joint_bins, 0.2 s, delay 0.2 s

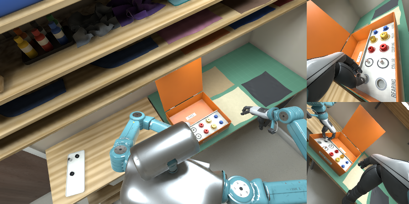R joints 90 77 -76 106 105 -63 -24, 471 -327 262, 0 0 -100, 63 78 0, 96, tips 15 -12 123, 21 106 124, 4 106 125. L joints 66 16 -91 121 23 -105 100, 387 13 93, 0 0 -100, -100 -7 0, 13, tips 14 -33 124, 21 -60 125, 4 -61 125. Torso joints 307. Base. Camera -56 -77 1178, 48 29 -83, 29 -94 -16

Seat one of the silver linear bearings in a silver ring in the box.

128 128 128 128 128 128 128 255 128 128 128 128 128 128 128 128 128 127 128 127 126 126 130 128 0 128 128 128 128 128 128 128 128 128 128 128 128 128
